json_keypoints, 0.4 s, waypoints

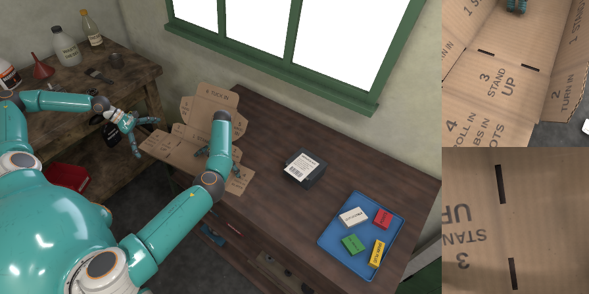R 608 -66 818, -20 0 -98, -9 100 2, 126, tips 0 -102 125, 12 102 129, -12 103 128. L 507 203 890, 34 -63 -70, -88 -47 -1, 126, tips 0 101 126, 12 -102 129, -12 -103 128. Base. Camera 111 -556 1735, 48 45 -75, 64 -76 -4
{"right": {"points": [632.3, -66.7, 935.5, 614.8, -139.2, 816.5, 602.2, 6.3, 819.3], "thumb": [0.0, -102.0, 125.4], "index": [11.5, 101.8, 128.9], "middle": [-11.5, 103.0, 127.9]}, "left": {"points": [465.9, 278.6, 973.8, 442.8, 169.0, 889.0, 571.7, 237.8, 890.9], "thumb": [0.0, 101.4, 125.7], "index": [11.5, -101.6, 129.0], "middle": [-11.5, -102.5, 128.4]}, "base": [0.0, 0.0, 0.000]}

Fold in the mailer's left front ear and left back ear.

{"right": {"points": [632.1, -70.3, 924.5, 613.4, -142.5, 805.5, 601.2, 3.1, 808.8], "thumb": [0.0, -97.6, 129.3], "index": [11.5, 102.2, 128.5], "middle": [-11.5, 96.5, 132.3]}, "left": {"points": [508.6, 281.7, 928.5, 483.6, 172.3, 844.0, 613.6, 239.1, 845.6], "thumb": [0.0, 101.6, 125.9], "index": [11.5, -102.0, 128.7], "middle": [-11.5, -102.8, 128.9]}, "base": [0.0, -0.1, 0.000]}
